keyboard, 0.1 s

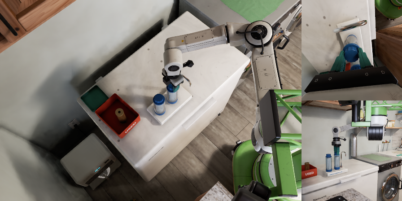R 29 1149 565, 0 100 0, 62 0 -79, 41. Base. Camera 2204, -6 92 39, 100 7 0

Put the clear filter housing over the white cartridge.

> z10
